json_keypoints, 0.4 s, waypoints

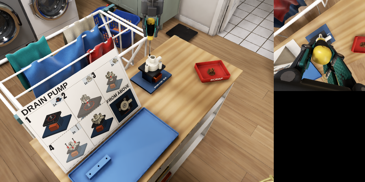R 824 -261 283, 1 -2 -100, -83 -56 0, 31. Camera 418 387 817, 37 -51 -78, -80 -60 0
{"arm": {"points": [823.5, -258.6, 402.8, 845.3, -246.4, 282.7, 803.5, -274.9, 282.9]}}

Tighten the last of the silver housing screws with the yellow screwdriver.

{"arm": {"points": [817.1, -266.1, 413.3, 828.7, -248.7, 293.3, 805.5, -283.7, 293.3]}}
